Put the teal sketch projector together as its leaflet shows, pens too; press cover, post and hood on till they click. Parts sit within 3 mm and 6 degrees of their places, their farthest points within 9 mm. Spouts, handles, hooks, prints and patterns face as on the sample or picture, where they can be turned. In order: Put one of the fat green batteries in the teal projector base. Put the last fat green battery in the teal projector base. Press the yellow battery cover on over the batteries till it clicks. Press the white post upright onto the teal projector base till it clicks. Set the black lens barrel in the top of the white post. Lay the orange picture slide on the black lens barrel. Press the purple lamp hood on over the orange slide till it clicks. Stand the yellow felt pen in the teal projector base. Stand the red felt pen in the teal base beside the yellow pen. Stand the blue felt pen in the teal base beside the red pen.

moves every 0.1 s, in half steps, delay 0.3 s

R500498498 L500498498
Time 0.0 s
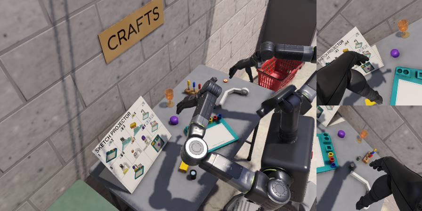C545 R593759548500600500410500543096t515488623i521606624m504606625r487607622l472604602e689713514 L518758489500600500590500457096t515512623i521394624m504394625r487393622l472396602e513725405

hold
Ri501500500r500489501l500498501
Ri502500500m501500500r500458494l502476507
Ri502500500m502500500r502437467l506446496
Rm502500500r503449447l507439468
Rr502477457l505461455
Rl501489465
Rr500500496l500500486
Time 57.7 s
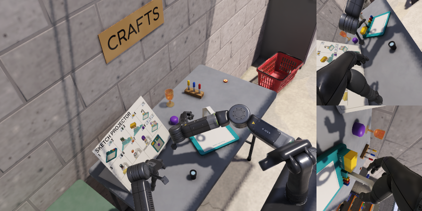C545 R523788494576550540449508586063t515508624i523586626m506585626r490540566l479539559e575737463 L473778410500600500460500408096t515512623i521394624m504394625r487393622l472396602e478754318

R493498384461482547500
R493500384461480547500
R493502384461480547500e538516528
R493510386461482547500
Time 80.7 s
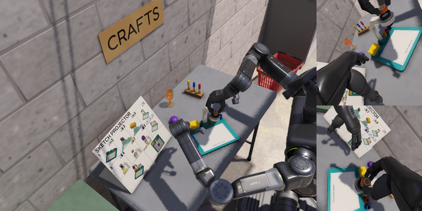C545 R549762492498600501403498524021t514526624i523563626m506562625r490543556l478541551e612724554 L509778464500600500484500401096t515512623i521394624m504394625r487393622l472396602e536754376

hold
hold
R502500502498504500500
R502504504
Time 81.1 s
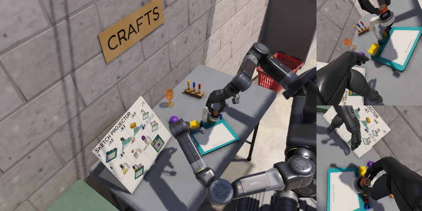C545 R549762492498600501403498524021t514527624i523563626m506562626r490543556l478541551e612724555 L509778464500600500484500401096t515512623i521394624m504394625r487393622l472396602e536754376

R502506504496506498500
R502506504496506498500
R502508502
R504510502
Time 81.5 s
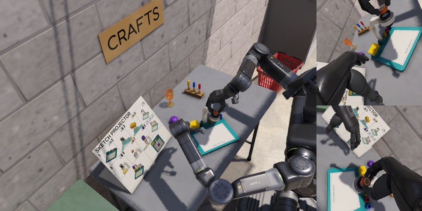C545 R549763493499600500404499526021t514527624i524563626m507562626r490543556l478541551e612725555 L509778464500600500484500401096t515512623i521394624m504394625r487393622l472396602e536754376

R504510500
R502508500
hold
hold
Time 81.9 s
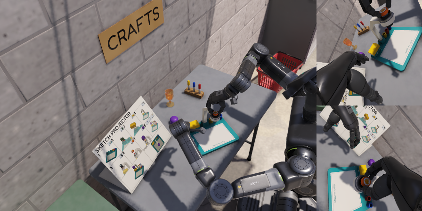C545 R549765493499600499404500528021t514527624i524563626m507562626r490543556l478541551e612726555 L509778464500600500484500401096t515512623i521394624m504394625r487393622l472396602e536754376

hold
Rt501505499i500497499m500498499
Rt500501500i500499500m500499500
Rt500499500i500501500m500501500
Rt500499500i500502500m500502500
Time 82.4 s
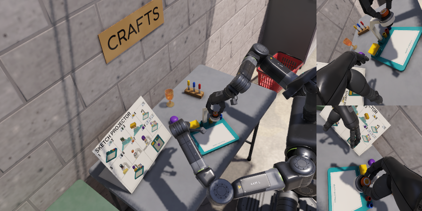C545 R549765493499600499404499528021t514526624i524563626m507562625r490543556l478541551e612726555 L509778464500600500484500401096t515512623i521394624m504394625r487393622l472396602e536754376

Rt500498500i500503500m500503500
Rt500498500i500503500m500504501
Rt500497500i500504500m500506501
Rt500498500m500506501
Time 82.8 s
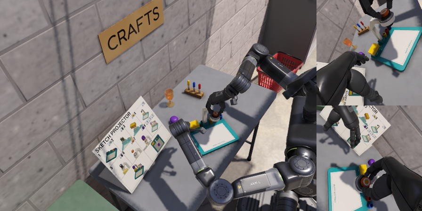C545 R549765493499600499404500528025t514524624i524564626m507563625r490543556l478541551e612726555 L509778464500600500484500401096t515512623i521394624m504394625r487393622l472396602e536754376

Rt500501500m500506501
Rt501502500i500502500m500503500r500500503l500499504
Rr500498506l500499503
Rr500499504l501498506
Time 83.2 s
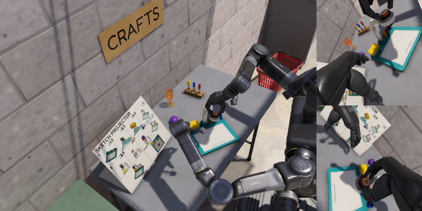C545 R549766493499600499404500528032t514521624i524569626m507569626r490543556l478541551e612726555 L509778464500600500484500401096t515512623i521394624m504394625r487393622l472396602e536754376

Rr500498505l501499504
Rr500499504l500500503
Rr500498503l500500502
R502494500t501497500i500502499m500502499r500500502 L502496500500498500500
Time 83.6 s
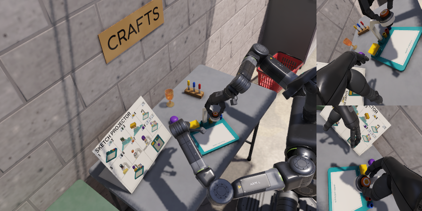C545 R549765493499600499404500528032t514523624i524570626m507571626r490542561l478540556e612726555 L509778464500600500484500401096t515512623i521394624m504394625r487393622l472396602e536754376

R502478500t501492500i500508499m500508499 L502486500500492500500
R500458502t500487500i500513500m500513500r500500501l501500501 L502472500500482500500
R491444509500498500500t500484500i500517500m500516500e505474492 L502454498500470500500
R473446520t500483500i500516500m500516500 L502442498500460500500
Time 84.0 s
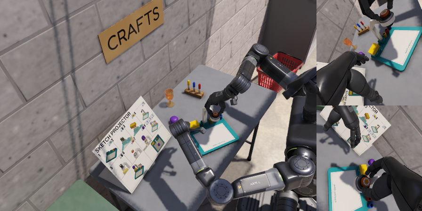C545 R549765493499600499404500528035t515522624i524571625m507572625r490540565l478539559e612726555 L509778464500600500485500401096t515512623i521394624m504394625r487393622l472396602e536753376

R448470535500494500500 L502438498500456500500
R425502551500492500500 L500442500500458500500
R412532562502490500500 L500454500500468500500
R406550566502490502500e484540503 L500466502500478500500
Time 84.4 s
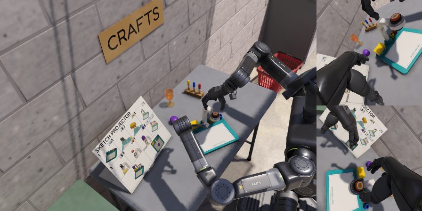C545 R545755495499600499404500527073t515503624i524591625m507591625r490540566l479539559e613722554 L508769464500600500506500400096t515512623i521394624m504394625r487393622l472396602e536748374

R406558564500490502500
R408560564500492502500 L504492500500496502500
R408562562502492500500
R408560562502490502500
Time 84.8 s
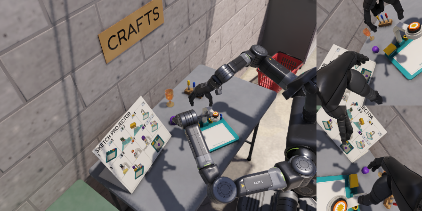C545 R527762507500600499402500520079t515499624i524593625m507594625r490540566l479539559e609730554 L508761464501600500527500404096t515512623i521394624m504394625r487393622l472396602e537744374

R413566557500490502500
R421572555500492502500e464544468
R435582546502494502500e464544466
R446588537502496502500e468548468
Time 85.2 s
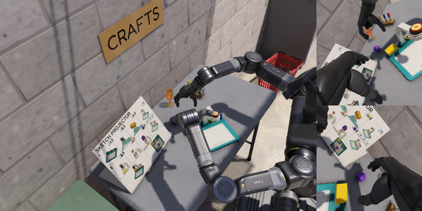C545 R508774519501600500401501514079t515499624i524594625m507594625r490540566l479539559e602739550 L508761464500600500527500404096t515512623i521394624m504394625r487393622l472396602e537744373

R463594524500496502500e476554475
R479590513e485550483
R490570507
R498552500
